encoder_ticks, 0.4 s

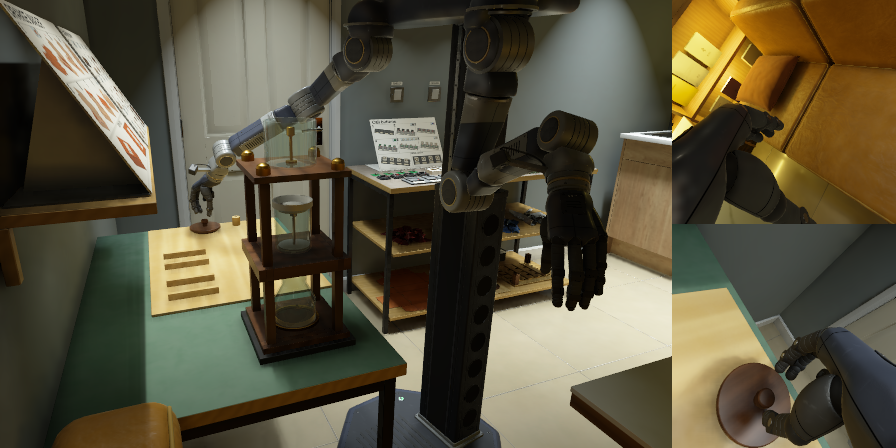R joints 76 59 -101 37 38 -35 66, 407 -693 76, 0 0 -100, 33 -94 0, 42, tips 15 19 125, 24 75 125, 6 76 126, -10 40 66, -22 39 60. L joints 85 -6 -9 123 17 -84 -27, 223 480 237, 0 0 -100, -70 -72 0, 96, tips 15 12 123, 21 -106 124, 4 -106 125, -13 -107 122, -28 -104 102. Torso joints 765. Base. Camera 853 857 547, -51 -80 -32, -85 53 0
2911,2717,902,2466,2479,1648,2803,42,15,19,125,24,75,125,6,76,126,-10,40,66,-22,39,60,3018,1977,1942,3450,2240,1089,1738,96,15,12,123,21,-106,124,4,-106,125,-13,-107,122,-28,-104,102,765,0,0,2048

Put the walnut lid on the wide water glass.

2899,2707,905,2444,2476,1658,2806,42,15,18,125,24,75,125,6,76,126,-10,40,65,-22,40,60,3018,1977,1942,3450,2240,1089,1738,96,15,12,123,21,-106,124,4,-106,125,-13,-107,122,-28,-104,102,765,0,0,2048
